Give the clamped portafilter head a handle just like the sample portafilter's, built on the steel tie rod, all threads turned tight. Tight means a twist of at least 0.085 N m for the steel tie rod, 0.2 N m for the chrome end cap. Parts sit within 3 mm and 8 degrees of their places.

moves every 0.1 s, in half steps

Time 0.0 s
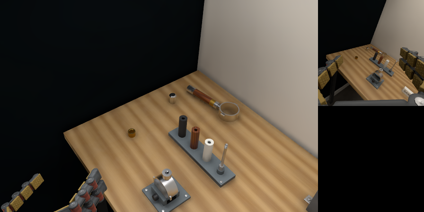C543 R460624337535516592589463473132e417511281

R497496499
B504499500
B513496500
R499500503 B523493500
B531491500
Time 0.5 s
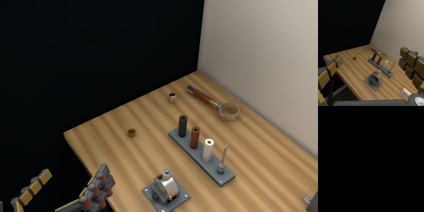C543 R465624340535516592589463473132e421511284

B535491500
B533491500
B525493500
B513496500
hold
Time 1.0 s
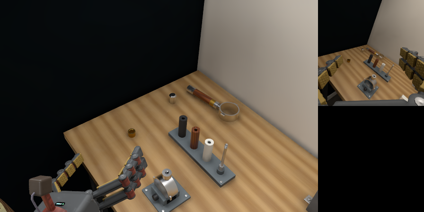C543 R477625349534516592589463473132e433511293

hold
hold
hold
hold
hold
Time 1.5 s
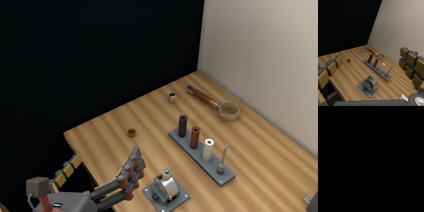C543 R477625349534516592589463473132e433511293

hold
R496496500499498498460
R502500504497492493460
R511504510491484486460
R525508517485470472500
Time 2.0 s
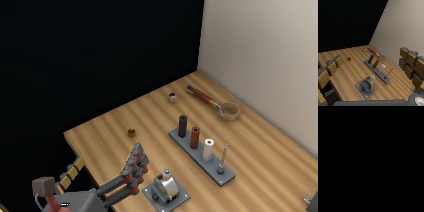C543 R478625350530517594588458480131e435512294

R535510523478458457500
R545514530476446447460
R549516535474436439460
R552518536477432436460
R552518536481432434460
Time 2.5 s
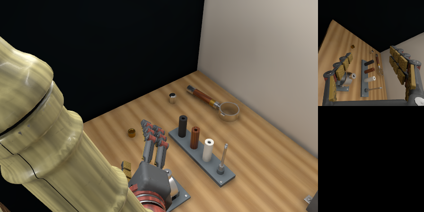C543 R492631359486536592544419538088e447516302

R551518534485432434460
R553518533488430435460
R553518533490428436500
R553518533491428438500
R553516533494426439500
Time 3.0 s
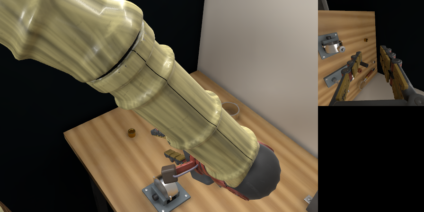C543 R508637369458562566460422548044e458522315

R553516533497424440500
R553516533498422444500
R554518532499420445500
R555518534500420447500
R554518532500418447500
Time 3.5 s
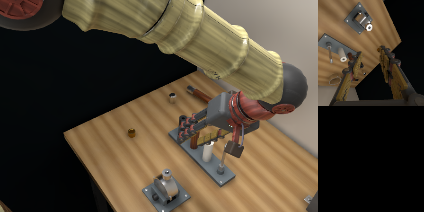C543 R524643378459585532409459494043e465528330

R554516532499416450500
R554518532498416453500
R554522532496416453500
R552522531494416454500
R546522527495424460500
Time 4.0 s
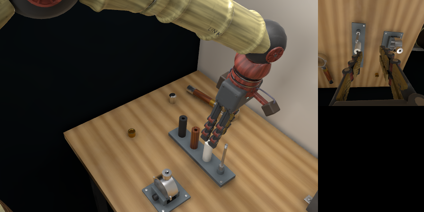C543 R539649387485599505434493426043e464532344

R537520523496436467500
R526514512497454475500
R512508508498472486500
R503502501499488494500
hold
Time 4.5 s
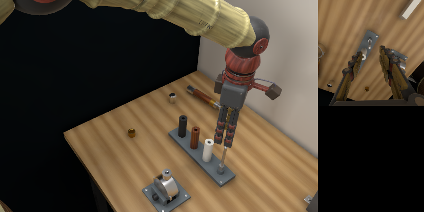C543 R545652390499600500460500408044e462533348

R497496499
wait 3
R495496498
R493494499
hold
hold
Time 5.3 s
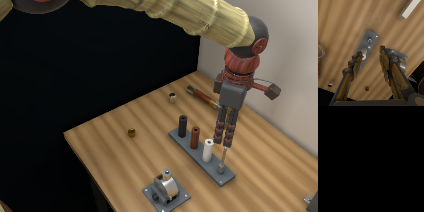C543 R545652390500600500459500409043e462532348

R497496499
hold
R497498499
R500508500
R503524501
R505546502
R505566502
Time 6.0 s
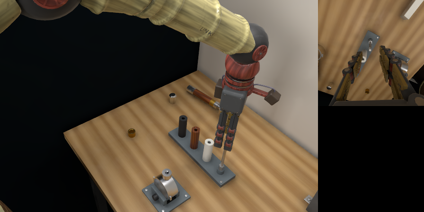C543 R546658390499600500459500409044e465536349

R504584500
R502590499501500497490
R497586499
R496572500
R496554500
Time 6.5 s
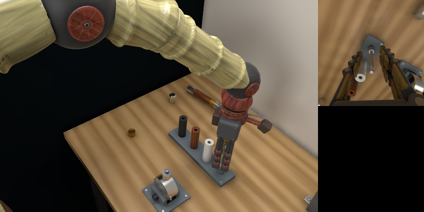C543 R547681390500600500459500409042e471549352

R497536499
R497518499
R497506499
hold
hold
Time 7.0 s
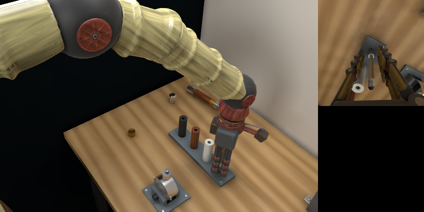C543 R547687390500600500459500409034e473552353

R498496501
hold
hold
R497498497500500500466
hold
hold
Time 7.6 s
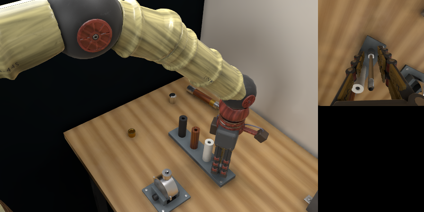C543 R547688390500600500459500409034e473552353

hold
hold
hold
hold
hold
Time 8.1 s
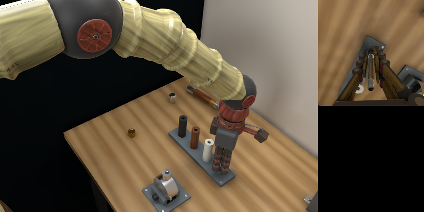C543 R547688390500600500459500409013e473552353

R497492499
R497488499
R497478499
R497466499500498500500
R493450499500496500500
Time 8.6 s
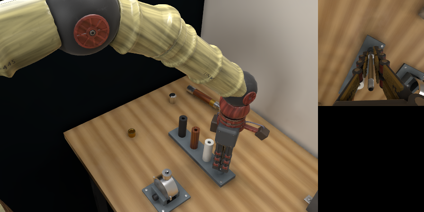C543 R547684390500600500460500408013e472550352

R485440496500492500500
R470434487498486501500
R457432483498482501500
R441436477500478500500
R429442471500474500500
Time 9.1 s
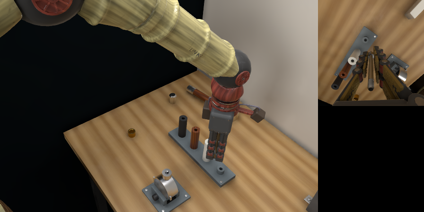C543 R538668387501600500473501404013e462535348

R421450466499474503500
R419452467499474503500
R417462468499474503500
R417472468498474501500
R424486469498478501500
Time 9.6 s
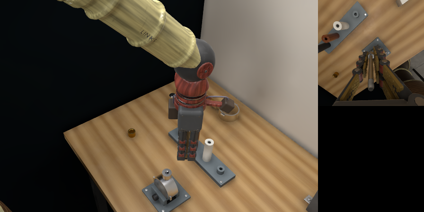C543 R516657378501600500497500400013e445519340

R437494474499482503500
R457500483499486503500
R473500490499492503500
R487498495
R494498496500498500500
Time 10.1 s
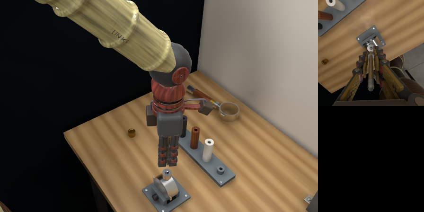C543 R506657374500600500508500400013e439516337

hold
hold
hold
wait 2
R500496500
hold
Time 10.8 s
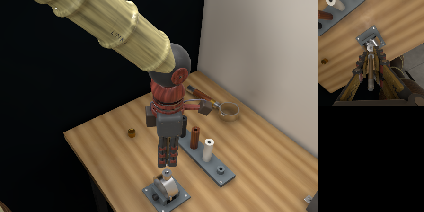C543 R506657374500600500509500400013e439516337

hold
hold
R497506499
R497518499
R498528501
R499530503
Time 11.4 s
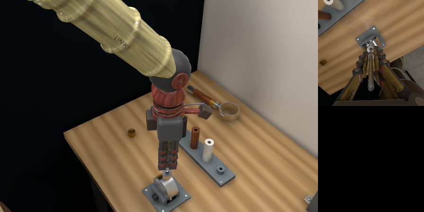C543 R506661374500600500509500400013e441518338

R498522501
R497512499500504500500
R497504499502518499500
R497504497502530499500
R499502498500536500500
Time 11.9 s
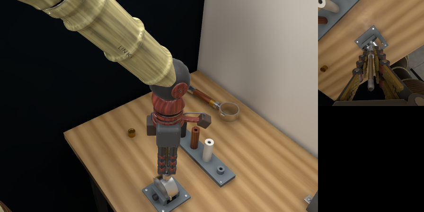C543 R506666374500600500497500400013e443520339

R499502498500538500500
R498504501500540500500
R498506501499540498500
R498504501499538498500
R498502501502542499500
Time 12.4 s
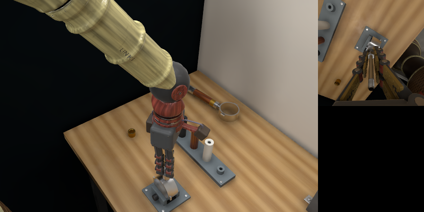C543 R506667374500600500461500408013e443521340

R498502501502568499500
R498502501500594500500
R498502501500606500500
R498502501502610499500
R497502499502610499500
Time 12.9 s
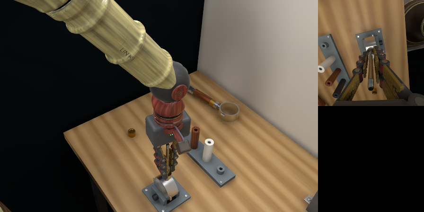C543 R506667374500600499405500469012e444521340

R497502499502610499500
R496502500502610499500
R496502500502612499500
R496502500502612499500
R496502500502610499500
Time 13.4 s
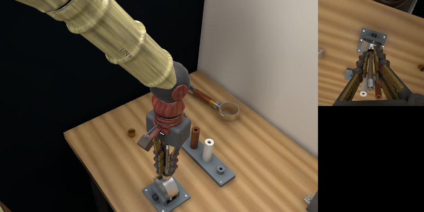C543 R507668374500600499425501566012e444521340

R496502500502610499500
R496502500502610499500
R496502500502610499500
R496502500502610499500
R495502503502610499500
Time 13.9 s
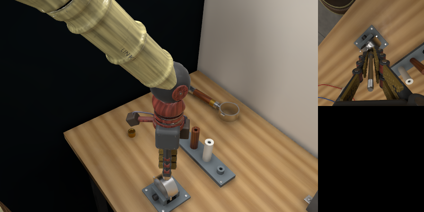C543 R507668373500600499519501598012e444521340

R495502503502610499500
R495502503502610499500
R495502503502610499500
R495502503502610499500
R496502502502610499500
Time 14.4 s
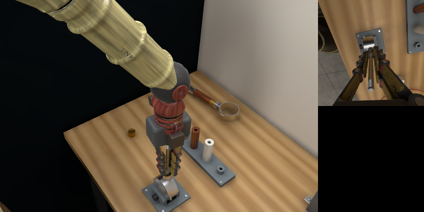C543 R507668373500600499590500543012e444521340

R496502502502610499500
R496502502502610499500
R497502503502610499500
R497502503502604499500
R497502503501564497500
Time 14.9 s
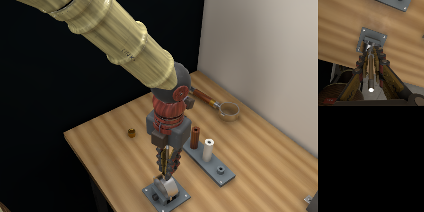C543 R506668373499600499578500437012e445521340

R497502503501522497500
R496502502502504499500
hold
hold
R496500502502498499511
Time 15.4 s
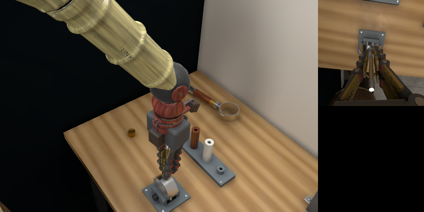C543 R506668373500600500571500429012e444521340

Re498512501
R497498503
R497496503500492500500
R497496503500454500500
R497496499500414500500
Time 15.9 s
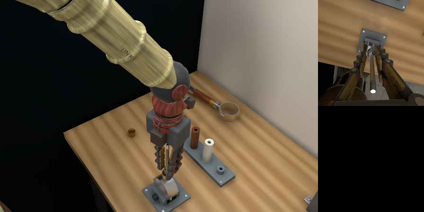C543 R506668374500600499580500440023e444521340

R497496497500394500500
R497494497500392500500
R497496499500392500500
R499498498500390500500
R499498498500390500500
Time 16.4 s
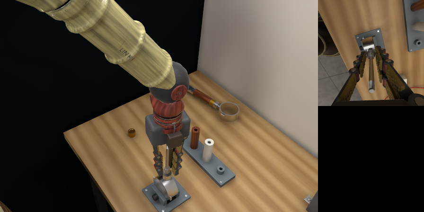C543 R506668374500600500589500546024e444521340

R497496499500392500500
R497496499500392500500
R497496499498392501500
R497498499498392501500
R497498499500392500500
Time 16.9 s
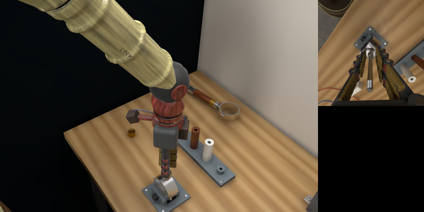C543 R506668374500600500507500600024e444520340

R497498499500392500500
R499496498500392500500
R499496498500392500500
R497496499500392500500
R497496499500390500500
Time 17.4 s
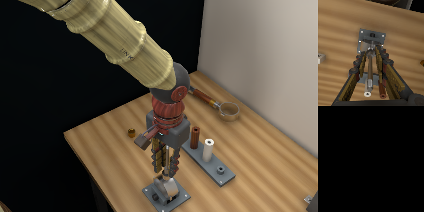C543 R506668374500600500418500558024e444520340

R498496501500390500500
R498498501499392498500
R497498499499392498500
R497496499500392500500
R499496498500392500500
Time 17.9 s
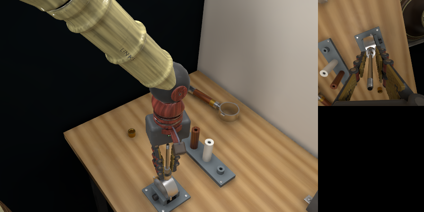C543 R506668374500600500408500460024e444520340

R499496498499392498500
R497496499499392498500
R497496499498392501500
R497498499498392501476
R498498501500390500500
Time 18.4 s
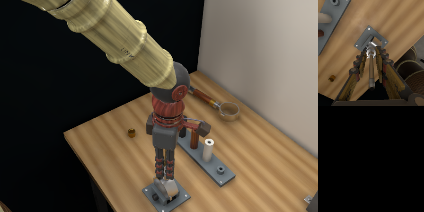C543 R506668374500600500486500401024e444520340

R498496501500398500500
R497496499500438500500
R497496499500478500500
hold
hold
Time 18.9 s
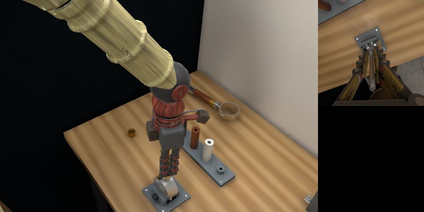C543 R506668374500600500525500403013e444520340

hold
R497496499
hold
hold
R497496499502546499500
R497496499502592499500
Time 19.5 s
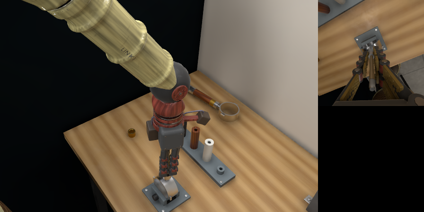C543 R506668374500600500512500401012e444520340

R497496499500608500500
R497496499500608500500
R496496500500608500500
R496496500500608500500
R496496500502608499500
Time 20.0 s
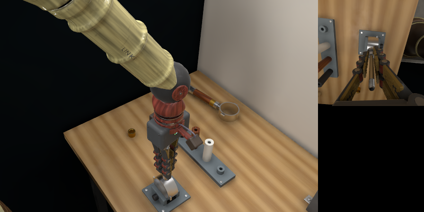C543 R507668374500600500421500438012e444520340

R496496500502608499500
R496496500500608500500
R496496500500608500500
R494496501502608499500
R494496501502610499500
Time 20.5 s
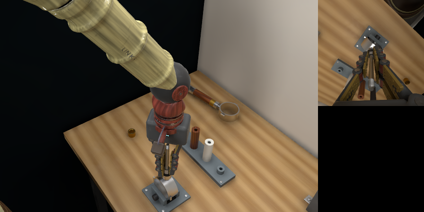C543 R507668373500600500406501535012e444520340

R494496501502610499500
R495496503503608501500
R495496503503608501500
R495496503502608499500
R495496503502608499500
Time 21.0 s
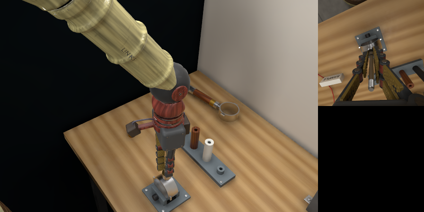C543 R507668373501600499481501598012e444520340

R495496504503608501500
R497496503503608501500
R497496503502608499500
R497496503502608499500
R497496503502608499500
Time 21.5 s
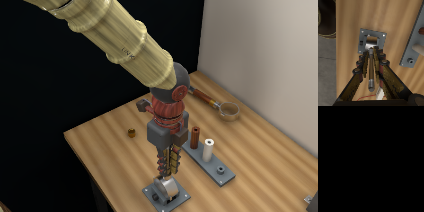C543 R506668373500600499574501567012e445520341

R497496503502610499500
R497496503502610499500
R499496503502608499500
R499496503501608497511
R498496501501608497500
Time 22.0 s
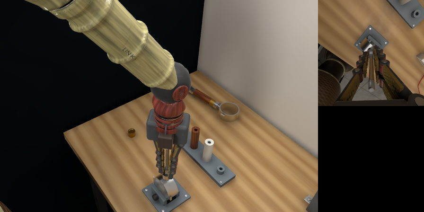C543 R506668374499600499596500471012e445520341

R498496501501600497500
R498496501502564499500
hold
hold
hold
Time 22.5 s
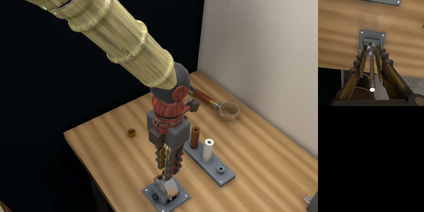C543 R506668374500600500571500430023e445520340

R497498499
hold
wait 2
R497496499500456500500
R497496499500410500500
R497496499500392500500
